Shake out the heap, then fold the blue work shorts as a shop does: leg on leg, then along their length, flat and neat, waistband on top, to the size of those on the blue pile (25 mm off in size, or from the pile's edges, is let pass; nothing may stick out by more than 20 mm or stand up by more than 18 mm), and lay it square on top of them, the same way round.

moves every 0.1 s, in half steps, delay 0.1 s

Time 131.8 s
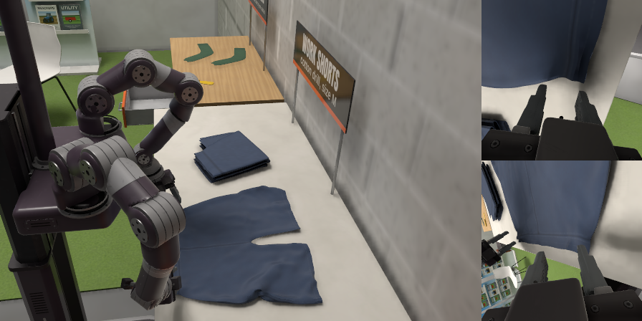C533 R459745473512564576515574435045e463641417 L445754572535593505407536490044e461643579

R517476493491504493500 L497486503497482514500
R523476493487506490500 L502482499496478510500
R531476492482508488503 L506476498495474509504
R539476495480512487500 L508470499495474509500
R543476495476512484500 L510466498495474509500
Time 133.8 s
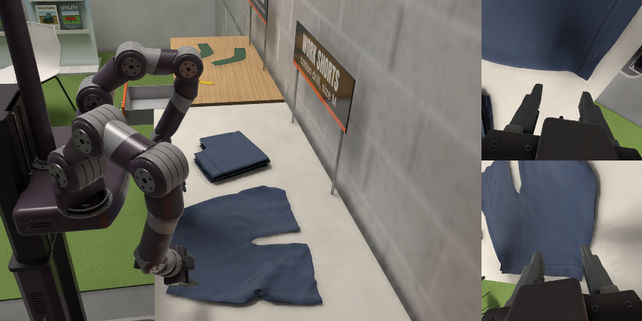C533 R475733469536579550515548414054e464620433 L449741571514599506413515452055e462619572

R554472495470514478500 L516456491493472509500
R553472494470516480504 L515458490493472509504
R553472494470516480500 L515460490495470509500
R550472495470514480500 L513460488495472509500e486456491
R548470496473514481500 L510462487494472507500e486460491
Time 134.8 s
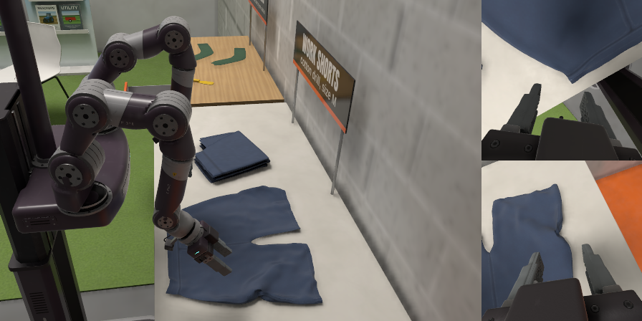C533 R498722467565575503502503400058e465609465 L455724566500600500441500419059e455597566

hold
R498498501500500500503
R506492500497500503500 L501488493500490500500
R520484501492498507500 L507474484500478500500
R528478500493498514500 L508466477500470500500
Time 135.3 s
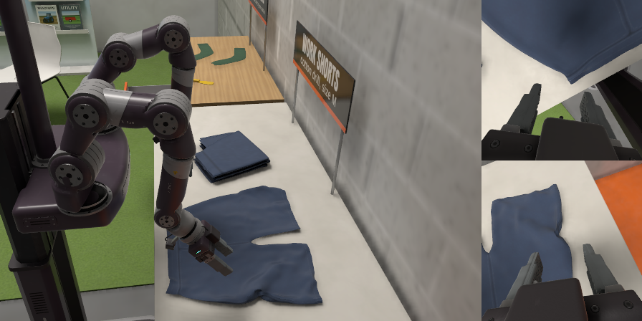C533 R499721467564577502502501400061e465609465 L456723565500600500445500416059e455596565

R530474501496496521500 L511464474500468500500
R529474501497494525500 L511464470500466500500
R529474501497494525500 L511464468500466500500
R529474501497494525500 L511464468500466500500
R527474504497494525500 L513466467500468500500
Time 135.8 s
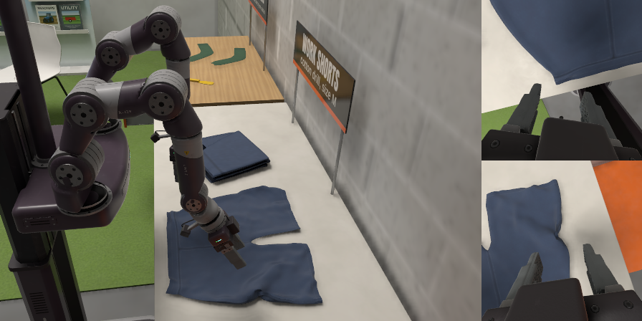C533 R507715467548588502507498400061e463598466 L459713557500600500473500404059e449588558

R525474503497494525500 L513466467500468500500
R525476503496494523500 L512466465500470500500
R523476499496496521500 L509470468500472500500
R522478502497496520500 L510474470500474500500
R519480503500496517500 L509476473500476500500
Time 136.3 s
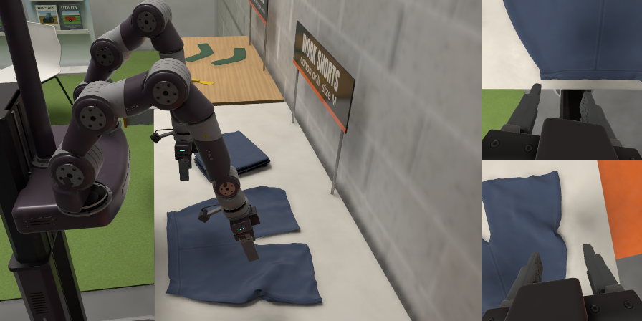C533 R514709468529596500512496401061e465592467 L462705548500600500500500400059e443581552

R516484502499496513500 L506478476498480501500
R511486500498496512500 L503482481498484501500
R507488501497498510500 L501486487500488500500
R504490500 L501492491500492500500
hold
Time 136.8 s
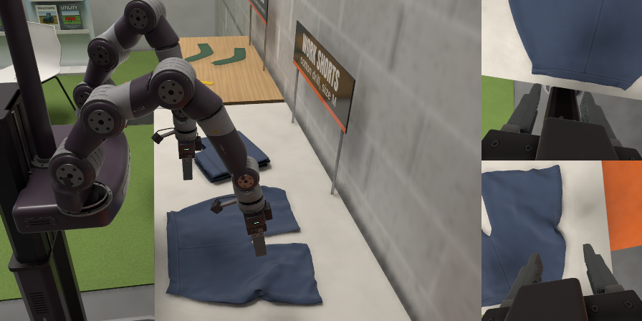C533 R518705468517598500515497401061e468591467 L464700543500600500516500401059e439578549

hold
hold
hold
hold
L494498500
L494496500
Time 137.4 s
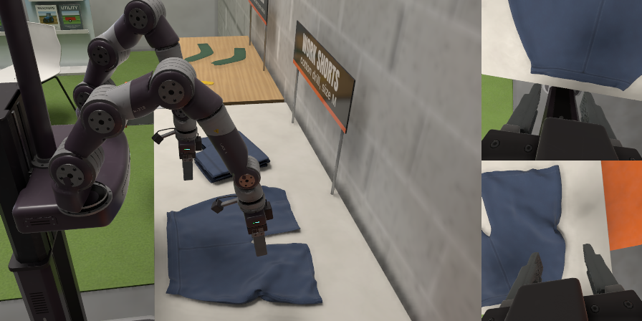C533 R518705468517598500515497401061e468591467 L464700543500600500516500401059e439578549

hold
L496498501
hold
hold
R503500501502496499500 L501502493500502494500
R509502501501492497500 L508506482502504488500
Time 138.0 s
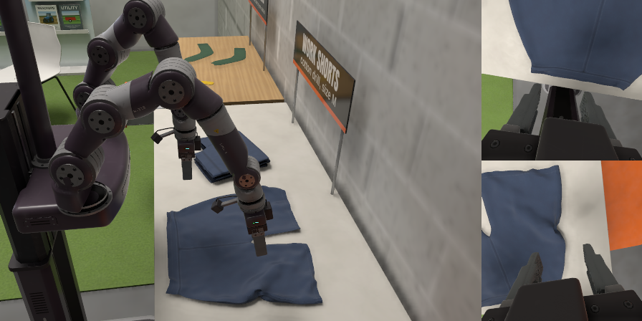C533 R518705468517598500516497401061e468592467 L464700543500600500516500401059e439578549

R515506500503488497500 L512508471502506484500
R517506500502486495500 L514510464503506480500
R519508499504484494500 L518512458501506476500
R520508501504482494500 L517514457501508476500
R520508501504482494500 L515514457501508476500
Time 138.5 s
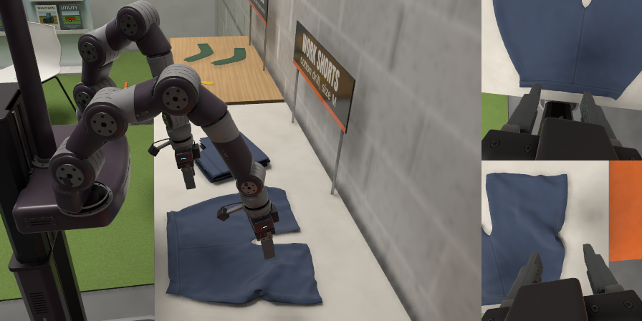C533 R523707468520598505528499404061e470594466 L468703533517599502511500401059e435581543

R520506503503484492500 L518512458500508474500
R518508501501486493500 L517510461501506476500
R518506501502486495500 L516510465502506478500
R515504500503488497500 L513506473501506482500e475530497
R509502501503492497500 L508504482499504487500
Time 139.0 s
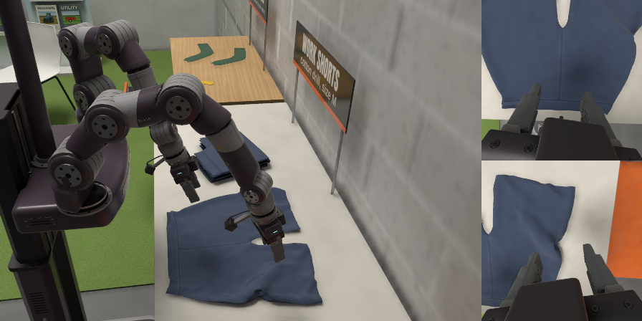C533 R529710468524596511541500409061e472598463 L473707523537593502504500400059e421593542

L503500490500502494500
hold
R498498501
hold
L499500503
